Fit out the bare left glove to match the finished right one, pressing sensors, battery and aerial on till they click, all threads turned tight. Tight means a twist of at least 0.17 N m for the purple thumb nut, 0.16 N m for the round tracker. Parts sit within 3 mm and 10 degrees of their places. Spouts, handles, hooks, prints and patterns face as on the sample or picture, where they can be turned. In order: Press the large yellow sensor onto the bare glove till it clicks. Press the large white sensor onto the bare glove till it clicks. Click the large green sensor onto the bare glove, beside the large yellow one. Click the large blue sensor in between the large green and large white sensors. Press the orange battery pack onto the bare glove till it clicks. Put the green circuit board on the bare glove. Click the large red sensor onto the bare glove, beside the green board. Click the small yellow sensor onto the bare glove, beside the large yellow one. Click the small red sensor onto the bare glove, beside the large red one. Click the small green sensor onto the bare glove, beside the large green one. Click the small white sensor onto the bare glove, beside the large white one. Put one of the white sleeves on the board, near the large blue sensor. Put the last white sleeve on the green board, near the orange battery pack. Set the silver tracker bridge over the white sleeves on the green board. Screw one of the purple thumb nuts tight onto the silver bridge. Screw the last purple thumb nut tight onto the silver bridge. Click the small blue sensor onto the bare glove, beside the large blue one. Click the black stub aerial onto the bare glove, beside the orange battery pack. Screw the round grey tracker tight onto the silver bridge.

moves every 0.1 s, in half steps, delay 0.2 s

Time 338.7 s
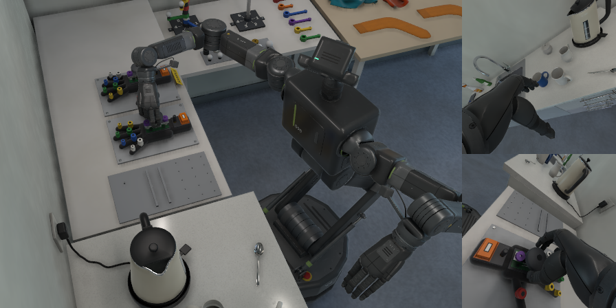C552 R443824547500600500514500401055t515511625i524582626m506581626r490540566l478539559e494786619 L590763370500600500583500556096t515512623i521394624m504394625r487393622l472396602e666761410

Rt500504500i500495500m500495500
R498498499500512500500t500499500i500494500m500499500
R498500499500546500500t500504499i500498499m500498499
R500500500502586501500t501513498i499495499m500494498r500500498l501500498
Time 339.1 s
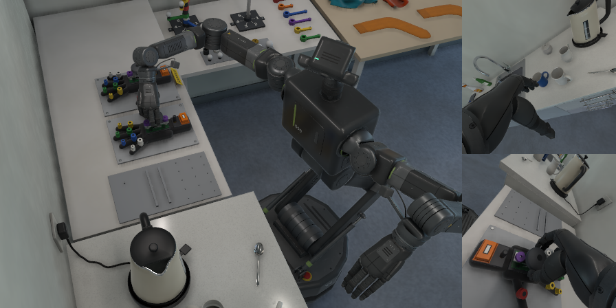C552 R443824547500600500510500400049t515512625i524577626m506577626r490540566l478539559e495786620 L590763370500600500583500556096t515512623i521394624m504394625r487393622l472396602e666761410

R501498503500602500500t502522497i499492499m500491498r500500497
R502498501500602500500t502522496i499490498m500490497r500500497l501500497
R501498498498596499500t504523496i499488498m500488497r500500497
R501498498500596500500t506522496m499487496r500500497l500500498
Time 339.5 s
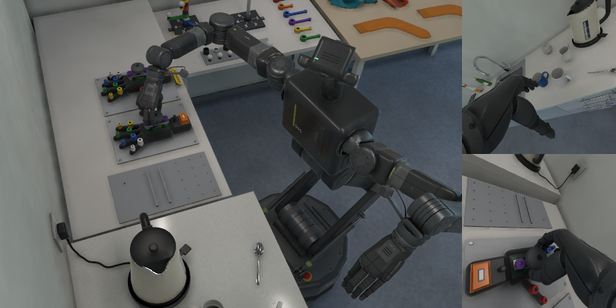C552 R443824547500600500451500413046t512515624i524576625m506577625r490540563l479540557e502784628 L590763370500600500583500556096t515512623i521394624m504394625r487393622l472396602e666761410

R498498499500594500500t509522496r500500497l500500498
R498498499499566502500r500500497l500500498
R498498499499532502500t511522496r500501497l500501498
Rt515522496i497490498l500501498
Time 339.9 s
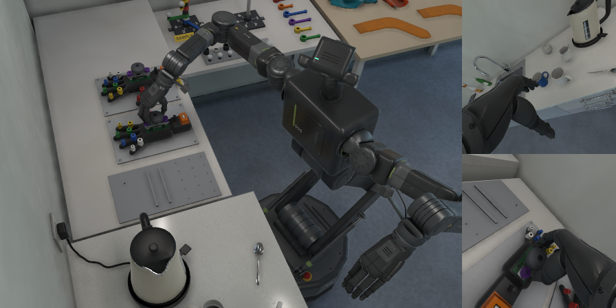C552 R443824547500600500412500453045t508516624i525574625m506576625r490540560l479540554e502784628 L590763370500600500583500556096t515512623i521394624m504394625r487393622l472396602e666761410

hold
Rt517523496m499487497r500501498l500501498
Rt510513499i498494499m500493498r500500499l500500499
R499500502501506498500t501501500i500499500m500499500r500500501l500500501
R500500500501508498500t499499500i500501500m500501500
R500500500501508498500t500499500i500501500m500501500
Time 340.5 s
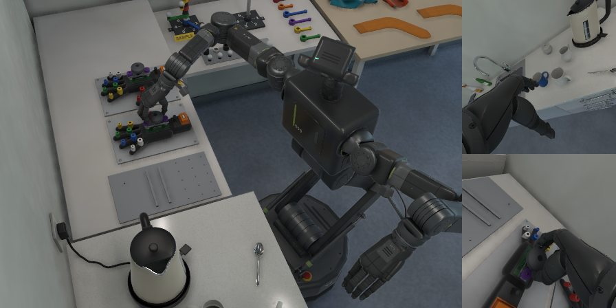C552 R443824547499600500410499456045t508515624i526575625m507577625r490541557l478541551e502784627 L590763370500600500583500556096t515512623i521394624m504394625r487393622l472396602e666761410

R500500500500506500500t500498500i500502500m500502500
R499498502500504500500t501498500i500502500m500502500
R500494500t503493500i499509500m500507500r500500502l501499502
R498488499t505491501i499512500m500510500l501498503
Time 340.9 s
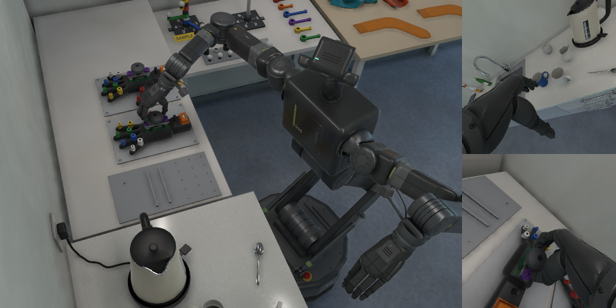C552 R443824547500600500409500459050t507513624i526577625m507579625r490541558l478541553e502784627 L590763370500600500583500556096t515512623i521394624m504394625r487393622l472396602e666761410

R497476501t506493501i498509500l500499502
R496462505r500500502l500500502
R493450512t503500500l500500502
R490444522r500500502
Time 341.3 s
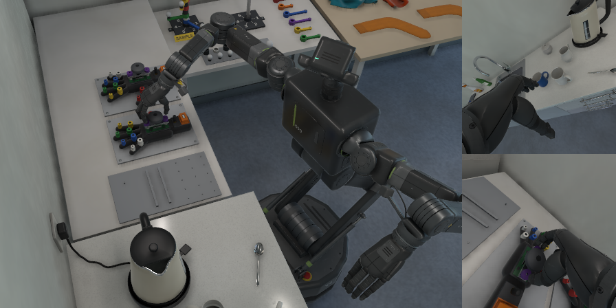C552 R443821547500600500408500460070t513504624i524589625m507589625r490541560l478539555e501784627 L590763370500600500583500556096t515512623i521394624m504394625r487393622l472396602e666761410

R486450527t501500500r500500502l500500502
R486460527
R488474521r500500502l500500502
hold
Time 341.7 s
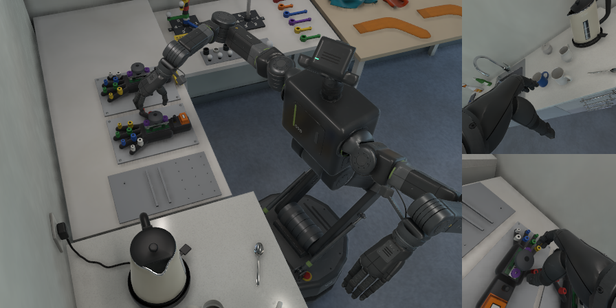C552 R441811551500600500408500460070t514504624i524589625m507589625r490541563l478539558e502783627 L590763370500600500583500556096t515512623i521394624m504394625r487393622l472396602e666761410

Rr500500502l501500501
Rr500499501
Rr500499501
hold
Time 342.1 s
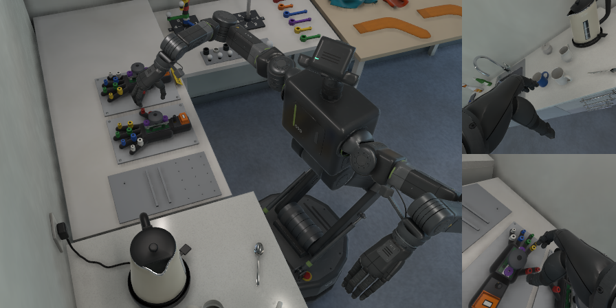C552 R440809554500600500408500460070t515504624i524589625m507589625r490541565l479539559e502783627 L590763370500600500583500556096t515512623i521394624m504394625r487393622l472396602e666761410

hold
hold
hold
hold
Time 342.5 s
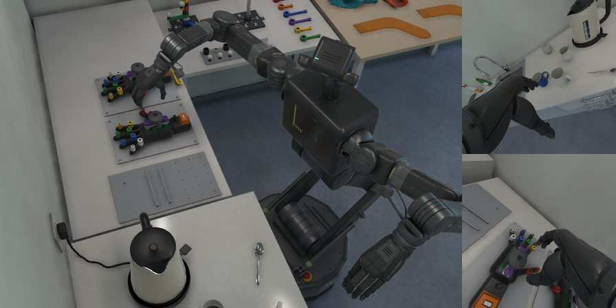C552 R440809554500600500408500460070t515504624i524589625m507589625r491540566l479539559e502783627 L590763370500600500583500556096t515512623i521394624m504394625r487393622l472396602e666761410

hold
hold
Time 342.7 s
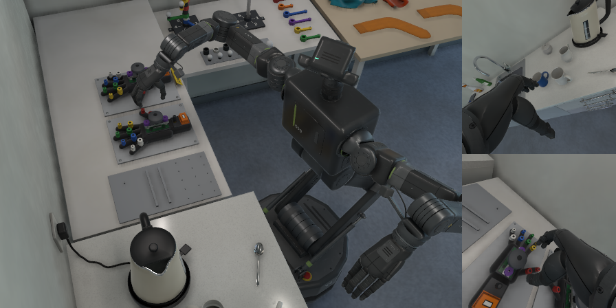C552 R440809553500600500408500460070t515504624i524589625m507589625r491540566l479539559e502783627 L590763370500600500583500556096t515512623i521394624m504394625r487393622l472396602e666761410

hold
hold
hold
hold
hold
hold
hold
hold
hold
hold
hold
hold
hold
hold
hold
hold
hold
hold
R500498500
done
